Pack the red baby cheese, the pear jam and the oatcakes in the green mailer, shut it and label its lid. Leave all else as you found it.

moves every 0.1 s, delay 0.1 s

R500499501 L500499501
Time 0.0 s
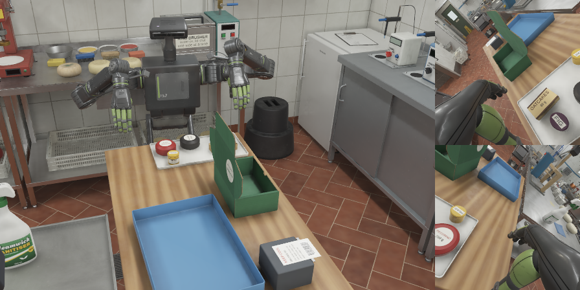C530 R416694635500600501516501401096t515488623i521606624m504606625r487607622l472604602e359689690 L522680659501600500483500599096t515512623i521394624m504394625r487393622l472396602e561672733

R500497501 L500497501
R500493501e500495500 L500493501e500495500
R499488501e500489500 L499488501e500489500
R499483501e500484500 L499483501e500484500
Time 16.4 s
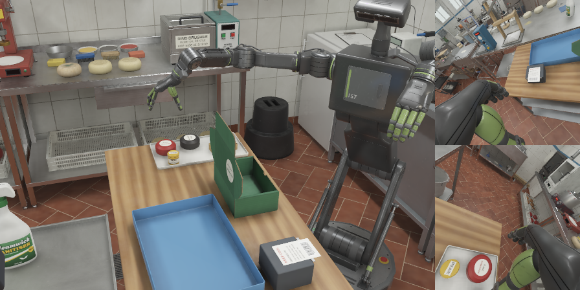C530 R454680638500600500400500505096t515488623i521606624m504606625r487607622l472604602e534644689 L628636512491599506559500581080t515501624i521406626m504405625r488404622l472403606e714628533

R497541501 L523529501510497515500t500488500i500511500m500512500r500512500l500510502
R497538502 L523529501510497515500t500488500i500511500m500512500r500512500l500511501
R498534502499501500500 L523530500510497515500t500489500i500512500m500512500r500512500l500512500
R499525501 L523530500510497515500t500491500i500512500m500512500r500512500l500512500
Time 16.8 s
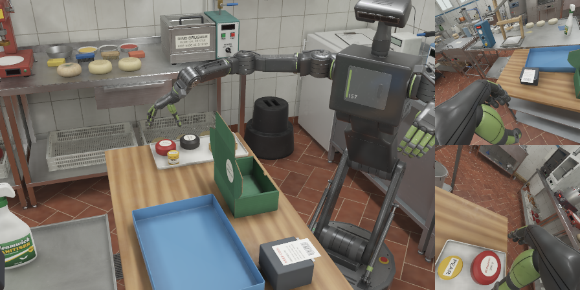C530 R453698638500600500400500506096t515488623i521606624m504606625r487607622l472604602e534650689 L637649512469593519555501583052t515487624i521420626m504420625r488419622l472416609e734640537

R499517500 L523530501510497515500t500491500i500506500m500507500r500507500l500512500
R500507500 L522529501509497515500t500492500i500506500m500505500r500505500l500505500
R501501501 L520526501508497513500t500497500m500504500r500503500l500504500
L515520501506498510500i500502500m500501500
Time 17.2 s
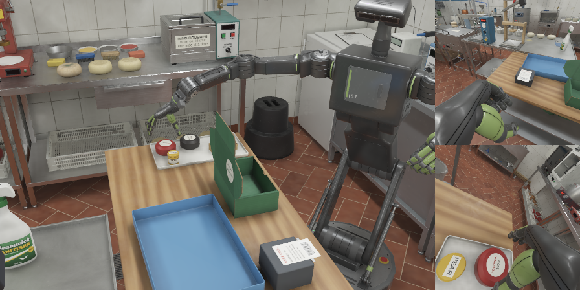C530 R452707638500600500400500507096t515488623i521606624m504606625r487607622l472604602e534653688 L645663513448580531551501586029t515475625i521431626m504431625r488431622l472429609e752646549

L510513500504499507500t500493498i500505499m500503499
L505507500502499504500t500498500i500500499m500501500
hold
L501499501
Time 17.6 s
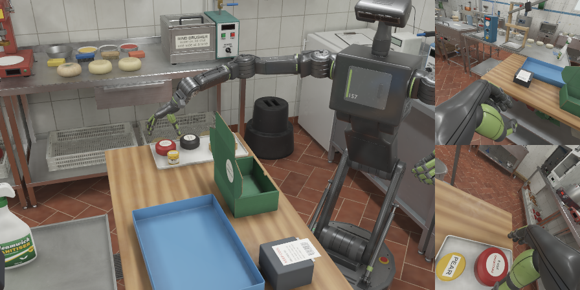C530 R452707639500600500400500507096t515488623i521606624m504606625r487607622l472604602e534653688 L649669513438571535549500587020t515471624i521436625m504434625r488433622l472431609e758646555

Li500499501
hold
hold
L502498501
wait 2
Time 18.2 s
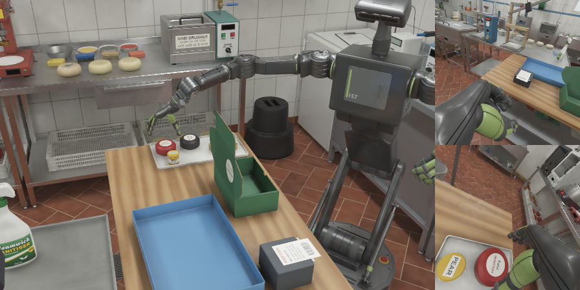C530 R452707639500600500400500507096t515488623i521606624m504606625r487607622l472604602e534653688 L649669513438571534549500587024t515473625i521433626m504434625r488433622l472431609e758645556

hold
R500509501
R500520501e499504495
R501528500
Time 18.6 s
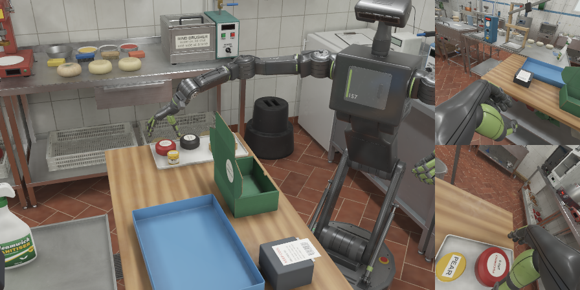C530 R452710639500600500400500507096t515488623i521606624m504606625r487607622l472604602e534654688 L650669513438571534549500587024t515473625i521433626m504434625r488433622l472431609e758645556

R501530500t500505501i500495501m500494500r500494500l500496502
R501526501t500512501i500488501m500488500r500488500l500491505
R501516501t500513501i500486501m500488500r500488500
R501508501t500513500i500488500m500488500r500488500l501494503
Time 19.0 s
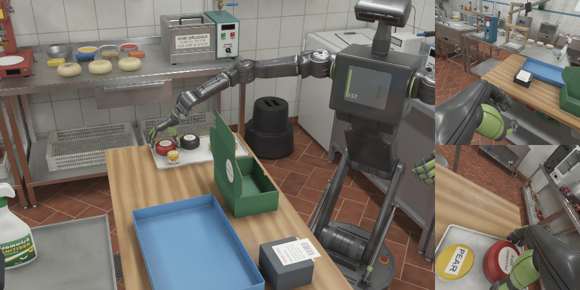C530 R452722639500600500400500507086t515496624i521596626m504598625r488598622l472598605e535658686 L649669513438571534549500587024t515473625i521433626m504434625r488433622l472431609e758645556

R501503501t500498500i500501500m500488500r500488500l501491503
R501502500t500506501i500499500m500499500r500497500l500496502
Rt500513502i500495501l500498501
Rt500521501i500492501m500501500r500504500
